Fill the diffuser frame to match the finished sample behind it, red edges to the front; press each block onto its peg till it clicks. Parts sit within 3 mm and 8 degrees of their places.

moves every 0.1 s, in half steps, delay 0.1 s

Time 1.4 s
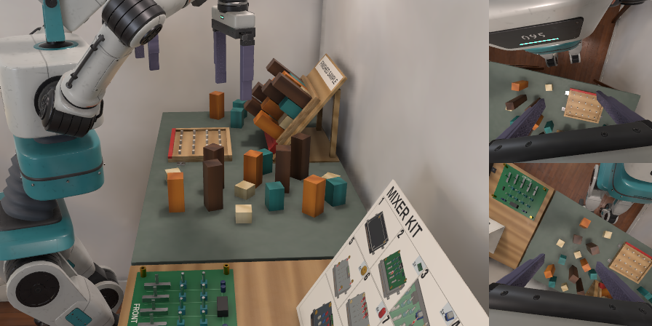C525 R494595550500600500458500591128e454543488 L435596615500600500457500591128e392544674

hold
L509502509499496497500
L523506522496490494500
L537512538492484489500
L553514552492480485500
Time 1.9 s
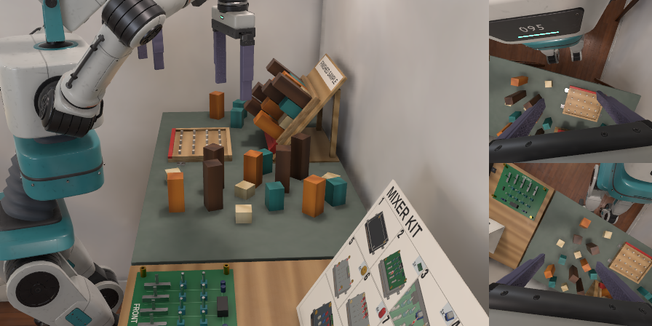C525 R494595550500600500457500591128e454543488 L440598619504600497451505587128e390546678

L563516559491476482500e478524538
L566516562492474480500e474524536
L567516565492474479500e477526534
L568516567492472479500e479526530
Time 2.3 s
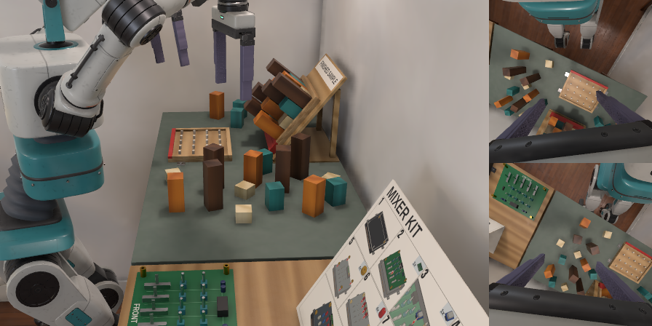C525 R494595550500600500458500591128e454543488 L452601631517598493439516578128e387550684

L569516570494472480500e481524526
L569516568495472478500e484524524
L569516568498472477500e488522521
L567516569498474477500e490520517
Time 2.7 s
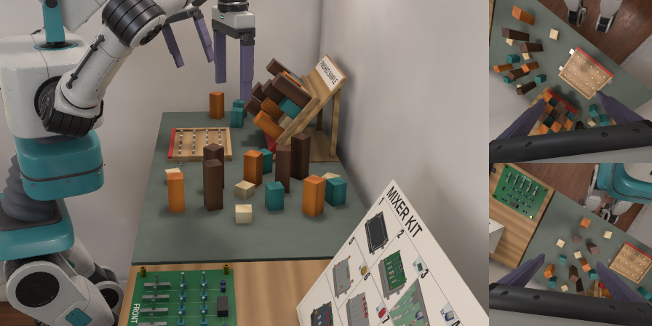C525 R494595550500600500457500591128e454543488 L467605646534594494428530562128e383556690

L562514565500476478500
L557510558500478480500
L545508546501482485500
L533506533501486489500
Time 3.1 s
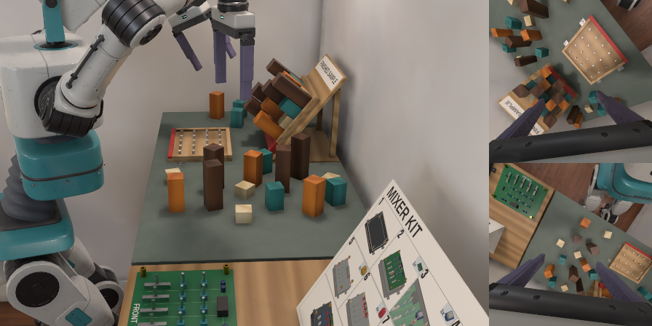C525 R494595550500600500458500591128e454543488 L481608661549587501423542548128e382561694

L519504520501492494500
hold
hold
L498500499501500498500
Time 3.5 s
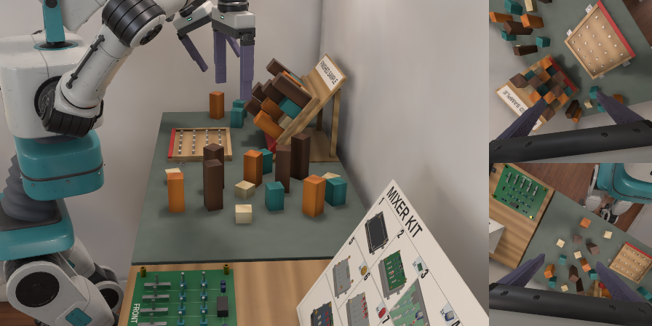C525 R494595550500600500458500591128e454543488 L483609664551586503422544545128e382562694

L500500500
R500498500 L500498500
R500490500e500488500 L500488500e501486498
R500474500e500472500 L500474500e501470498
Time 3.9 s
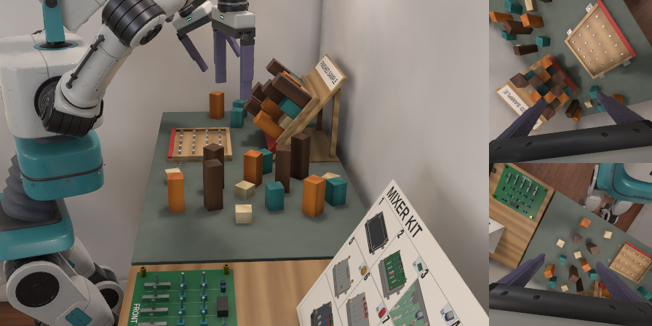C525 R494594550500600500458500591128e454542488 L483607664551586503423545545128e382561694

R500458500e500460500 L500460500e501458498
R500450500e499456502 L498450499e501454498
R500450500e499456502 L498448499e501456498
R500456500e499458502 L501456498e501458498
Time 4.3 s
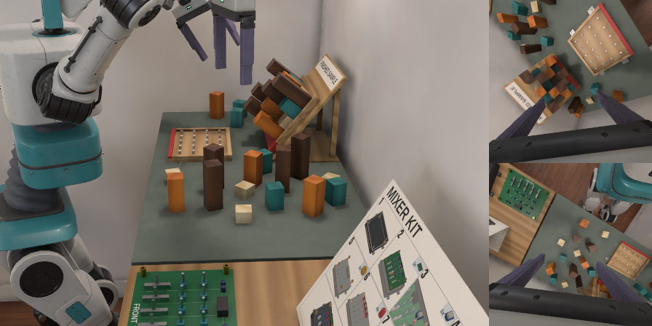C525 R494583550500600500458500591128e454533488 L483597664551586503423545545128e382551694

R500460500e500460500 L502462501e501460498
R500462500e500460500 L500462500e500460500
R500470500e502462496 L500468500e499462502
R500486500e502476496 L500484500e501476503
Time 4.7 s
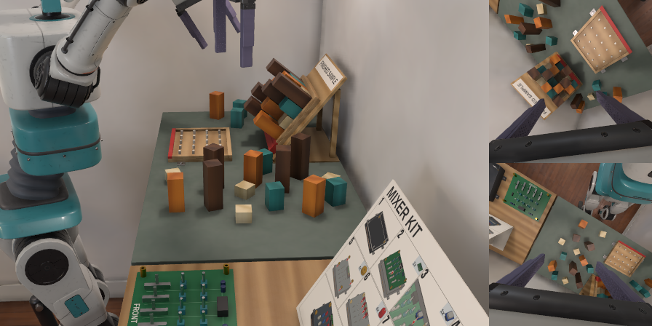C525 R494576550500600500457500591128e454526488 L483590663551586503423545545128e382544694

hold
hold
hold
hold
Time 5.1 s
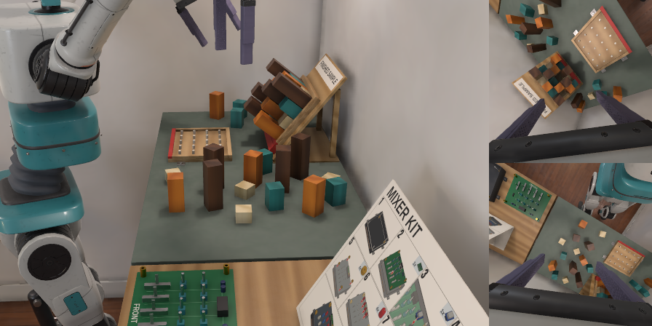C525 R494575550500600500458500591128e454523488 L483589664551586503423545545128e382541694

L493514486498494504460
L486530469499490506460
L481548451499486511460
L475558440498482513500
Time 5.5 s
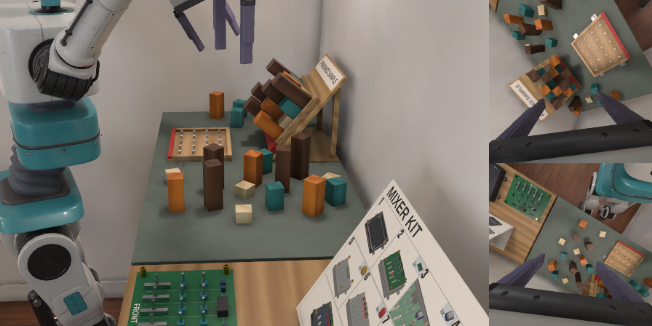C525 R494575550500600500457500591128e454523488 L481595657547588506418541539107e385540692

L472566434498480514460
L469568430498478514470
L470568428497478516500e552486460
L470568428495478515500e554490457
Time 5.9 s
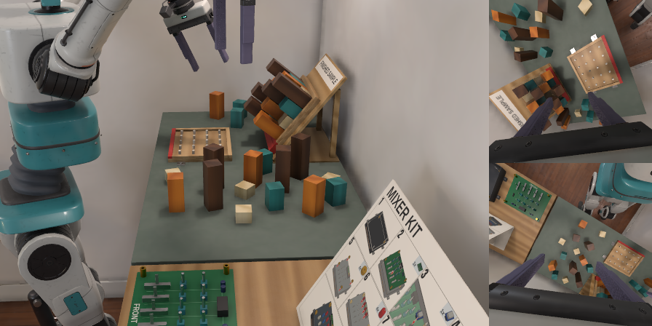C525 R494575550500600500458500591128e454523488 L475608644537592511410534526088e392538687

L470568428493478514500e554498457
L470570428493478514500
L471568426494478513500
L469568426492478512500
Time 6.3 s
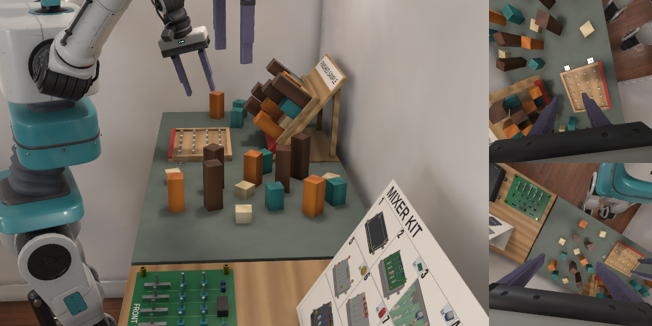C525 R494575550500600500458500591128e454523488 L469623629525596513403524509058e405538677

L469566426491480514500
L468568427491480514500
L471568426490478513500
L472568425488478512500e544530450
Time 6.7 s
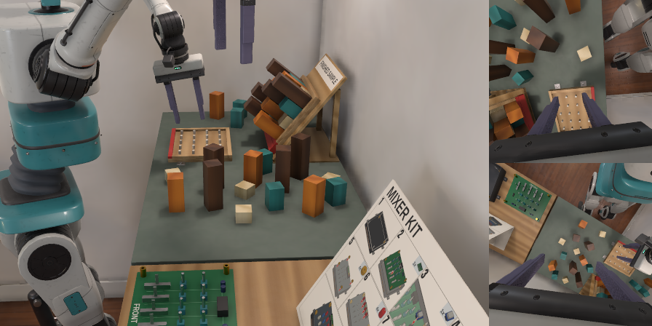C525 R494575550500600500458500591128e454523488 L461640610512599510401513490058e420544664

L472566425489478510500e540534453
L471564426489478510500e537540455
L474560433489480508500
L478552443492484507500
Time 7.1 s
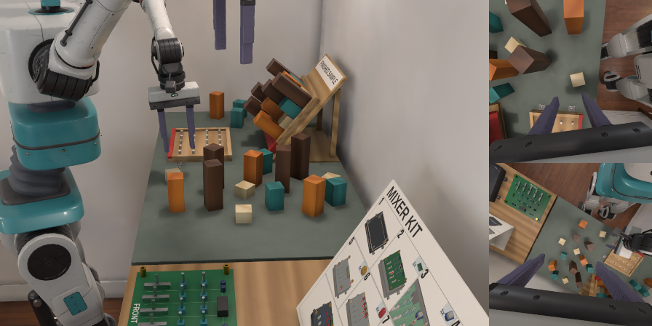C525 R494575550500600500458500591128e454523488 L455654594503600504404504472058e428552654

L483538457493488506500
L488526470494492504500
L496514485
L500504496
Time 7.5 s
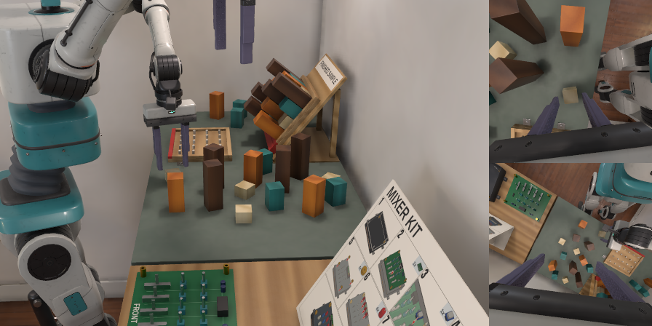C525 R494575550500600500457500591128e454523488 L453660587500600500406500466058e431557650

hold
hold
L499512502
L499526502
L500532500
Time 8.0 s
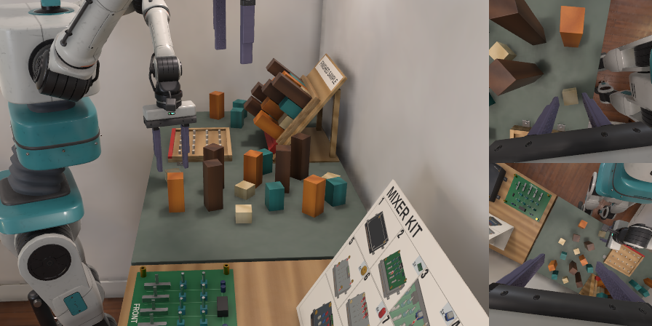C525 R494575550500600500457500591128e454523488 L453661587500600500406500466058e431558649

L500526500
L500516500
hold
hold
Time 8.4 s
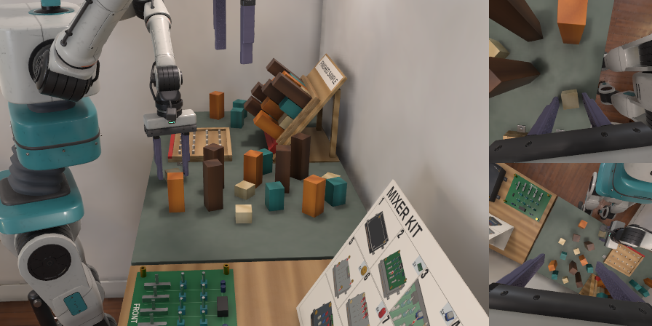C525 R494575550500600500458500591128e454523488 L453667587500600500406500466058e432561649

hold
L500498500500500500460
L500498500500500500460
L500500500500500500460
hold
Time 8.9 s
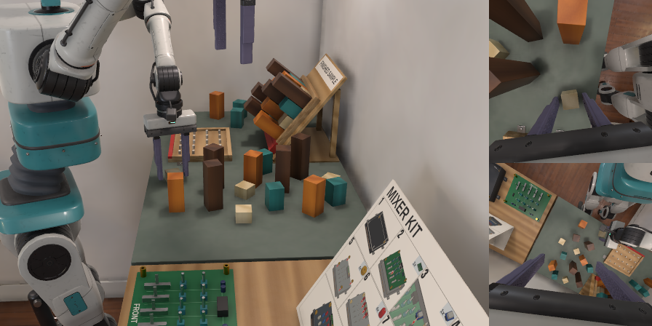C525 R494575550500600500458500591128e454523488 L453667587500600500406500466058e432561649

hold
L498500499500500500463
hold
L500500500
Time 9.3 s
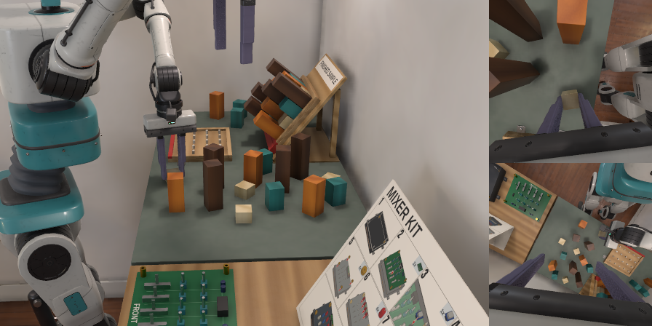C525 R494575550500600500458500591128e454523488 L453667587500600500406500466037e432561648

L500492509
L500480524500502500500
L500470547500506500500
L501470569500508500500
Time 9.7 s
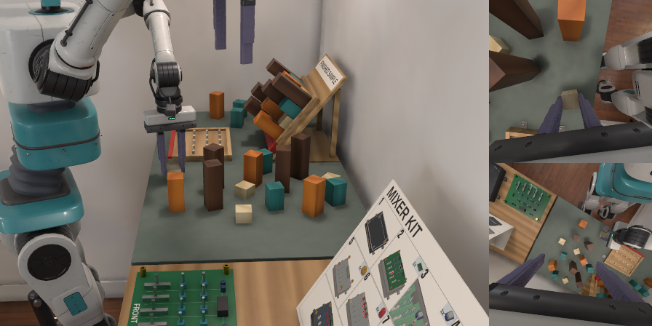C525 R494575550500600500458500591128e454523488 L453663593501600500405501468037e430558654

L497474585499508502500
L498478594501510503500
L498484597502512501500e455486572
L498492597500512500500e450486567
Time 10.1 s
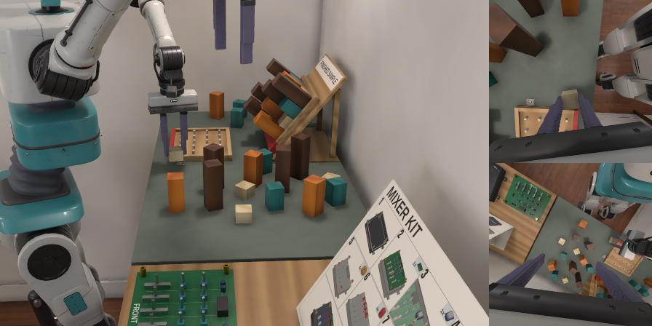C525 R494575550500600500457500591128e454523488 L452658612500600500403500476037e421555671

L498496598500510500500e449498565
L498498598502510501500e448506564
L497500600502512501500e447506557
L499500599502512501500e444504553
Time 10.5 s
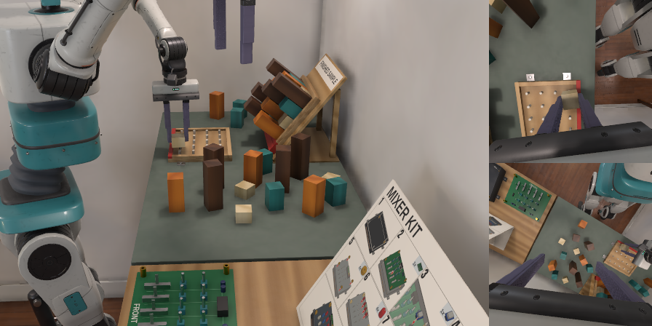C525 R494575550500600500457500591128e454523488 L452658631500600499401500483037e411555682

L499500595503510499500e445506547
L500500584503510499500e452506537
L499500568502508501500e463504527
L499498548500504500500
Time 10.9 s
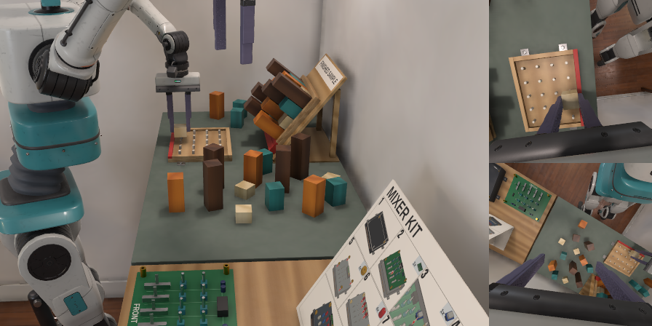C525 R494575550500600500458500591128e454523488 L451658651500600500400500491037e399556692

L500500529500502500500
L498500513502502501500
L501500503
hold
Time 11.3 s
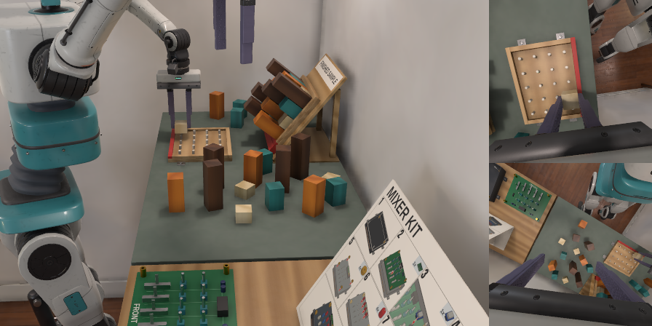C525 R494575550500600500458500591128e454523488 L451657656500600500400500493037e396557695

hold
L498508499
L497518501
L497522501498500499500
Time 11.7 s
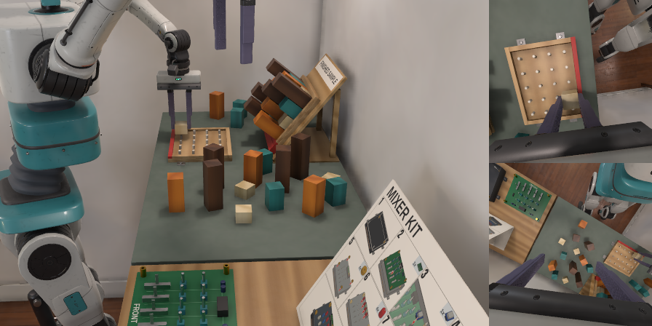C525 R494575550500600500458500591128e454523488 L451659656500600500400500493037e396558695

L500524500e503520504
L500530500e504534506
L503534499e504532506
L500524500
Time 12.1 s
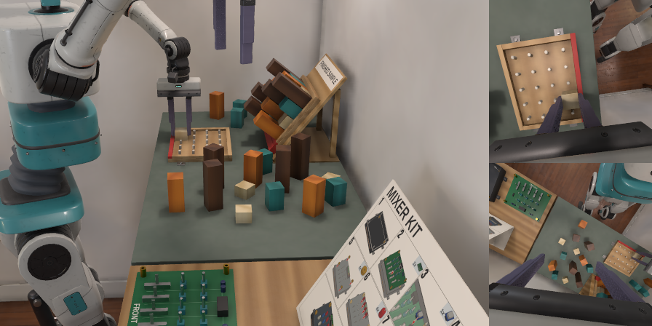C525 R494575550500600500457500591128e454523488 L450664656500600500400500493037e396562696

L501520498
L500510500
L500500500
L501498498
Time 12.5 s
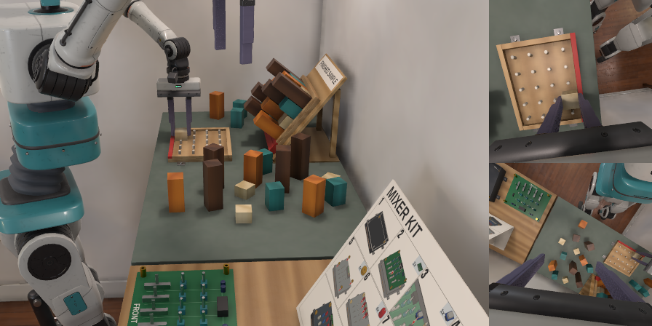C525 R494575550500600500458500591128e454523488 L450664656500600500400500493037e396563696

hold
hold
hold
L501498498500500500521
hold
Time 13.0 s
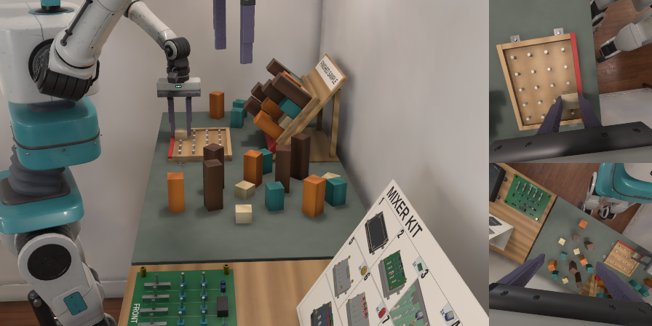C525 R494575550500600500457500591128e454523488 L450664656500600500400500493037e396563696

hold
hold
L501496503
L506480507
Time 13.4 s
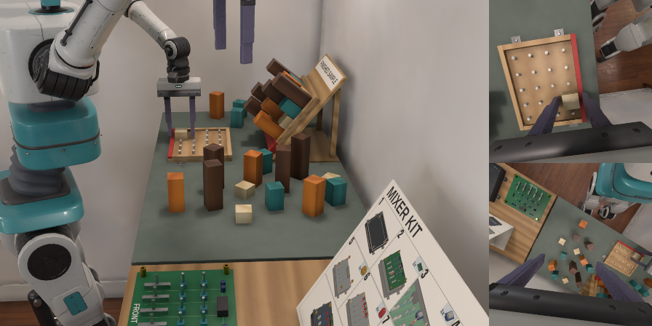C525 R494575550500600500458500591128e454523488 L451663656500600500400500493058e396562696

L516466514500502500500
L536464531503508499500
L556470546506512501500
R500500500 L568480557506514501500
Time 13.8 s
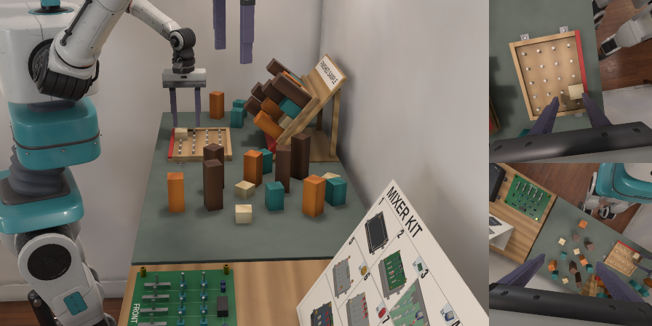C525 R494575550500600500458500591128e454523488 L456657661500600501400500497058e396561696

L576488563506514501500
L577492565507514499500
L578492564507514499500e540510472
L578490564508514497500e544510468
